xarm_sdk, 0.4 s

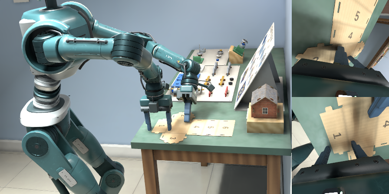R 382 -136 814, 4 -1 -100, 96 -26 4, 67. L 490 -90 815, -17 -57 -81, -21 -78 59, 0. Base. Camera 410 -1577 1476, -4 94 -35, 100 1 -10
right.set_servo_cartesian([382.5, -136.3, 813.6, 177.8, 0.0, 74.8])
right.set_gripper_position(520)
left.set_servo_cartesian([490.1, -90.2, 815.2, 143.8, 0.5, -15.7])
left.set_gripper_position(0)
base.move(0.0, 0.0, 0.0)

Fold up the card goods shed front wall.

right.set_servo_cartesian([391.6, -137.4, 814.7, 177.1, -0.3, 74.6])
right.set_gripper_position(515)
left.set_servo_cartesian([490.1, -90.3, 803.3, 144.4, 0.8, -15.6])
base.move(0.1, 0.0, 0.0)
